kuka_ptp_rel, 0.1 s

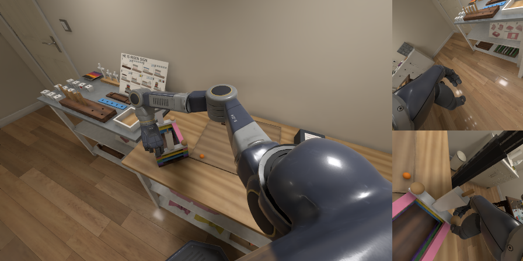R joints 18 85 -97 50 113 -100 -143, 520 -122 125, 16 10 -98, -98 11 -14, 21, tips 15 28 124, 23 64 125, 6 65 125, -10 43 56, -22 42 51. L joints 88 55 -50 118 57 -101 12, 386 411 250, 0 0 -100, -99 -17 0, 32, tips 15 -23 124, 23 -70 125, 7 -70 125, -10 -40 66, -22 -39 59. Torso joints 614. Base. Head -34 46. Camera 100 -44 656, 57 -39 -72, -56 -83 0

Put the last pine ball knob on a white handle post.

R: GRIP(6.5)
L: GRIP(32.2)
